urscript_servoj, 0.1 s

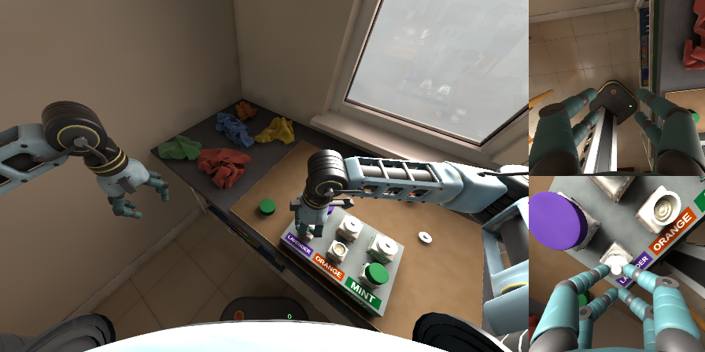R joints 78 46 -87 131 -100 91 83, 336 -113 113, 0 0 -100, -100 -2 0, 16, tips 19 -17 131, 19 16 131, -19 8 130, -19 -4 131. L joints 81 81 -73 130 -86 97 1, 364 296 193, 0 0 -100, 68 -73 1, 51, tips 19 34 131, 19 -34 131, -19 -34 131, -19 34 131. Torso joints 639. Base. Head 0 51. Camera 129 1 583, 63 0 -78, 0 -100 0
servoj([1.3577, 0.8070, -1.5210, 2.2848, -1.7525, 1.5839, 1.4499]) # right
rq_move(218) # right
set_thumb([0.019, -0.017, 0.131]) # right
set_index([0.019, 0.016, 0.131]) # right
set_middle([-0.019, 0.008, 0.130]) # right
set_ring([-0.019, -0.004, 0.131]) # right
servoj([1.4164, 1.4181, -1.2765, 2.2609, -1.5016, 1.6882, 0.0193]) # left
rq_move(138) # left
set_thumb([0.019, 0.034, 0.131]) # left
set_index([0.019, -0.034, 0.131]) # left
set_middle([-0.019, -0.034, 0.131]) # left
set_ring([-0.019, 0.034, 0.131]) # left
set_torso([0.639])
set_base([0.000, 0.000, 0.0000])
set_head([-0.0026, 0.8878])

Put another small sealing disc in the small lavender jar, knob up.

servoj([1.3442, 0.8083, -1.5341, 2.2809, -1.7742, 1.5718, 1.4466]) # right
rq_move(252) # right
set_thumb([0.019, -0.010, 0.128]) # right
set_index([0.019, 0.004, 0.127]) # right
set_middle([-0.019, -0.001, 0.127]) # right
set_ring([-0.019, 0.005, 0.126]) # right
rq_move(137) # left
set_thumb([0.019, 0.033, 0.131]) # left
set_base([0.000, 0.000, 0.0005])
